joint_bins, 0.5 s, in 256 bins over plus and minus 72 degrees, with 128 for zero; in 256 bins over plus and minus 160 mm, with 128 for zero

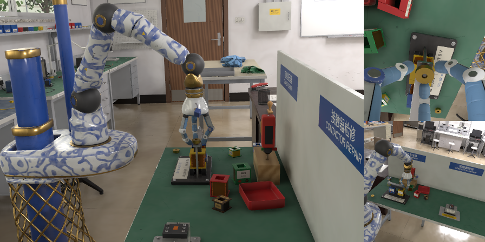R joints 40 25 26 103 -13 54 -168, 485 -149 153, 1 1 -100, -94 35 -1, 36, tips 0 -26 147, 23 13 146, -23 13 146. Torso joints 511. Base. Camera 575 -1365 545, -11 96 -26, 99 10 -4

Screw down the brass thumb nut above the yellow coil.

128 128 127 128 128 128 130 42 128 135 128 122 125 128 133 125 128 128 128 128 128
